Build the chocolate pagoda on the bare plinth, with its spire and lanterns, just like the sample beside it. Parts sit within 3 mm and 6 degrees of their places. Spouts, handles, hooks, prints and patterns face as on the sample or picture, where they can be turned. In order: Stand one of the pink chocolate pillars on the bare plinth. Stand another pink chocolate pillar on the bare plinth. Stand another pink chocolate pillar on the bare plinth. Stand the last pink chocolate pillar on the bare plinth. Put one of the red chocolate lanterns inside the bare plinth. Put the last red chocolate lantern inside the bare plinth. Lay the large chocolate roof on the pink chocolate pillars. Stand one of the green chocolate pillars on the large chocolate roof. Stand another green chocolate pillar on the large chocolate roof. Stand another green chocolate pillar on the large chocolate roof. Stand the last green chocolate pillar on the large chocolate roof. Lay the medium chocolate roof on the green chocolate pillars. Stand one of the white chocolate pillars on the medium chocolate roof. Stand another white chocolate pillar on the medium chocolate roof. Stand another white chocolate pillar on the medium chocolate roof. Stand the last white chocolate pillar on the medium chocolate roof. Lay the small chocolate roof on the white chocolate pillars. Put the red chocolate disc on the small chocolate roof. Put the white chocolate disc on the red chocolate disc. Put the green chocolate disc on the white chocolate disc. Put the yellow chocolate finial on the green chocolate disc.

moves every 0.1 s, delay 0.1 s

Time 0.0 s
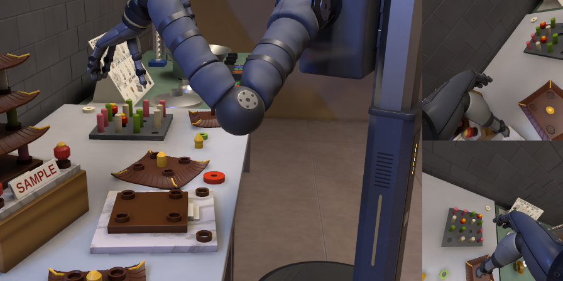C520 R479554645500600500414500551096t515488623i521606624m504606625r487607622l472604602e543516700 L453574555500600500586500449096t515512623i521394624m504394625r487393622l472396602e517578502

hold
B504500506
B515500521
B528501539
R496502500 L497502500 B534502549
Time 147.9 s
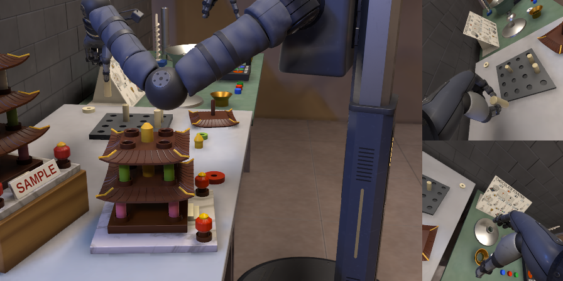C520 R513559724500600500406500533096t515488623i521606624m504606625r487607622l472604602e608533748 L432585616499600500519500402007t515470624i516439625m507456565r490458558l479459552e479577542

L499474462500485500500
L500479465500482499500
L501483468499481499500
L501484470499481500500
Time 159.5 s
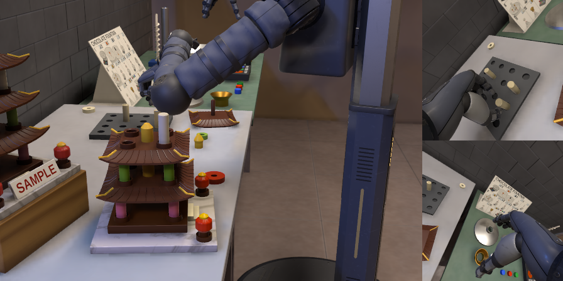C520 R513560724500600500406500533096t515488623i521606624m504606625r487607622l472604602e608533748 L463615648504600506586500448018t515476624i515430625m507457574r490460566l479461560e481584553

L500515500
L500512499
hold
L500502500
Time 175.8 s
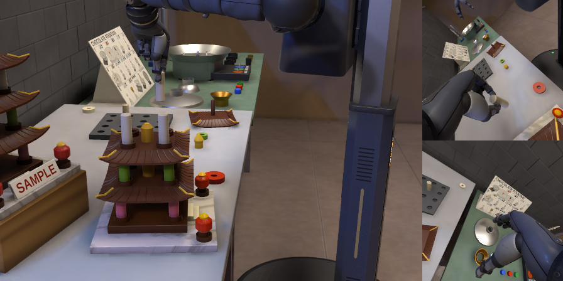C520 R513559724500600500406500533096t515488623i521606624m504606625r487607622l472604602e608533748 L475570543500600501484500401006t515467624i515437625m507455564r490459558l478458552e537524482

L507498448
L507503453
L507506461
L505508472
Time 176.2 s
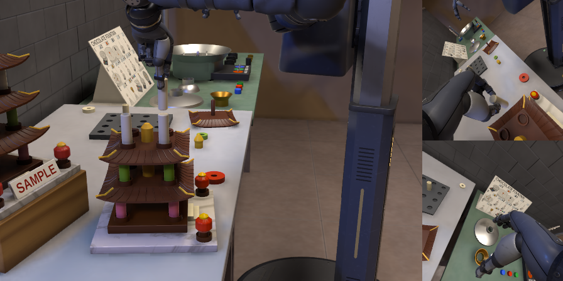C520 R513559724500600500406500533096t515488623i521606624m504606625r487607622l472604602e608533748 L479569521499600500484500401006t515467624i515437625m507455564r490459558l478458552e547521481

L503510483
L502508492
L501504497
L500501499
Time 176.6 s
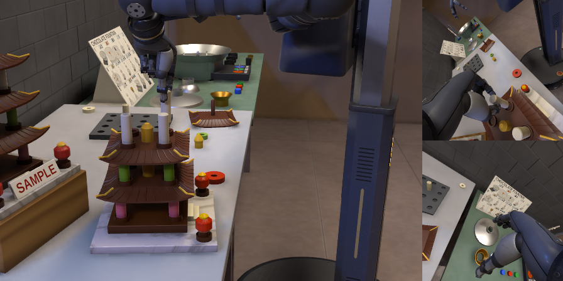C520 R513559724500600500406500533096t515488623i521606624m504606625r487607622l472604602e608533748 L481573512500600500484500401006t515467624i515437625m507455564r490459558l478458552e550521482

hold
hold
L499501500501500499500
L498503499502500498500
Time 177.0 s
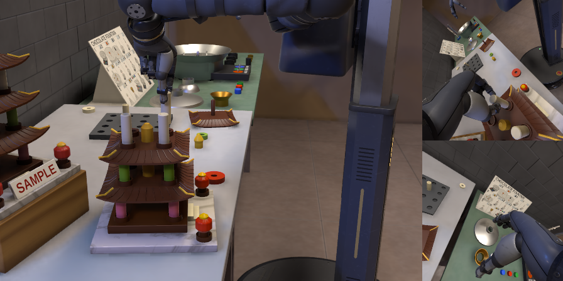C520 R513559724500600500406500533096t515488623i521606624m504606625r487607622l472604602e608533748 L480573512500600500484500401006t515467624i515436625m507455564r490459558l478458552e550521482

L499506499
L499508500
L500509500501500500500
L500509500
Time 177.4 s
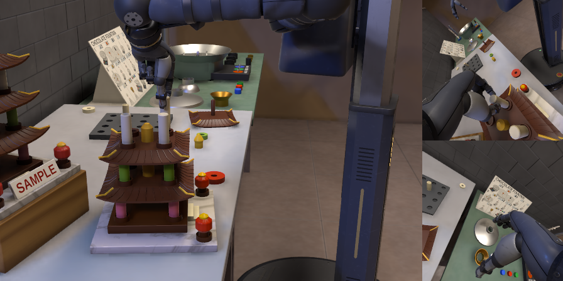C520 R513559724500600500406500533096t515488623i521606624m504606625r487607622l472604602e608533748 L480576512502600502484502401006t515467624i515436625m507455564r490459558l478458552e549522481

L500508500
L500506500
L500503500
hold
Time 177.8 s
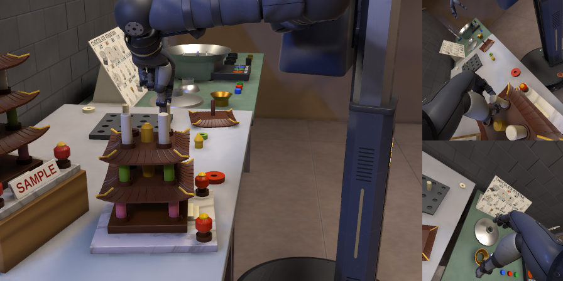C520 R513559724500600500406500533096t515488623i521606624m504606625r487607622l472604602e608533748 L480579512502600502484503401006t515467624i515437625m507455564r490459558l478458552e548522481

hold
Lt500497499i500504499
L500501500t500499500i500501500
Lt500501500i500498500
L500499500t500503500i500497500
L500494500t500504500i500496500
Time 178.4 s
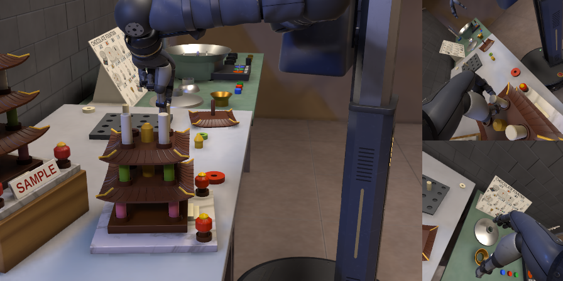C520 R513559724500600500406500533096t515488623i521606624m504606625r487607622l472604602e608533748 L480579512501600502484503401007t515468624i515436625m507455564r490459558l478458552e548522481

L500488500t500507500i500495500m500500502r500500502l500500501
L500483503t500506500i500497500m500501505r500500503l500502504
L499481508i500498500m500501507r500500504l500501503
L494485522t500502500m500501507r500500502l501502505
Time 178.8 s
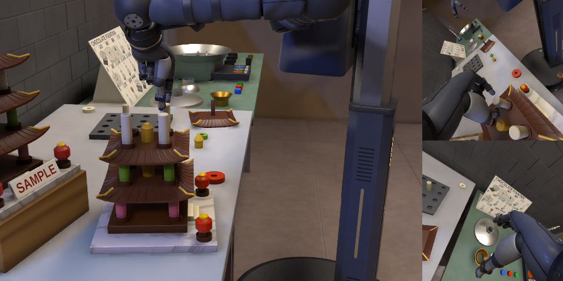C520 R513559724500600500406500533096t515488623i521606624m504606625r487607622l472604602e608533748 L480575512501600502484503401016t515474624i515430625m507456566r490459559l478459553e549522481

L489491538m500500502r500500502l501501504
L486498549t500501500m499500502r500500502l501501503
L485503553m499500502l500500502
L485506554r500500502
